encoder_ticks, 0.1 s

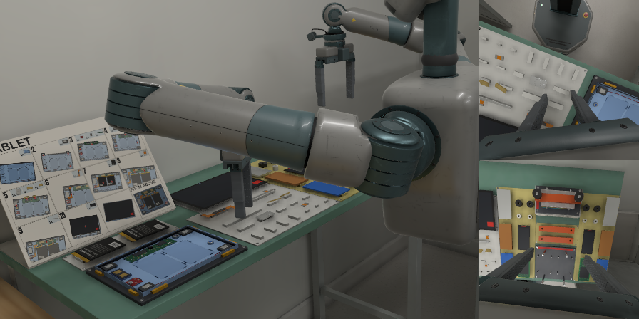R joints 120 72 -98 100 -77 108 44, 512 -511 201, 0 0 -100, -25 -97 0, 128. L joints 106 25 -104 119 -80 78 -69, 488 64 49, 0 0 -100, -34 94 1, 58. Torso joints 605. Base. Camera -238 1055 548, 57 -77 -29, -82 -57 -8
3411,2865,932,3182,1168,3278,2547,128,3257,2336,869,3402,1136,2931,1258,58,605,0,0,2048

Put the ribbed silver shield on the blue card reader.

3411,2864,932,3181,1169,3279,2547,128,3241,2267,892,3378,1130,2934,1093,58,604,0,0,2048
